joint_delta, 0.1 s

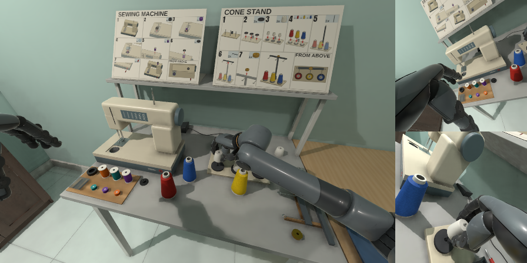R joints 36 55 -39 117 42 -58 32, 614 -122 84, 18 9 -98, 86 47 20, 28, tips 17 23 124, 25 69 125, 6 67 124, -14 43 56. L joints -9 83 58 127 -87 99 -145, 360 299 319, 6 -4 -100, -100 -7 -5, 96, tips 17 13 122, 29 -106 123, 6 -107 125, -18 -107 121. Torso joints 534. Base. Head -3 34. Camera 139 -5 528, 83 -4 -56, -5 -100 0

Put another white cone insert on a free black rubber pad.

R476488486487469526499485t502517496i499491497m500493497r500500500 B500500500
